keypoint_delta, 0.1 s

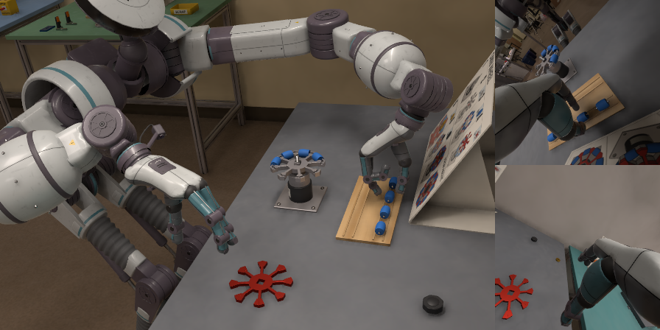R -164 613 814, 21 94 -26, 73 -32 -60, 119, tips 21 -14 152, 30 130 154, 6 130 155. L 236 769 1138, 9 97 -24, 94 -16 -30, 17, tips 21 -32 153, 23 -84 155, 9 -55 93. Camera 815, -6 50 86, 99 13 0

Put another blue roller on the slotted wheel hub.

R500500500t500500500m500500500 L500514500500499499500499499t500500500i499500500m500500500
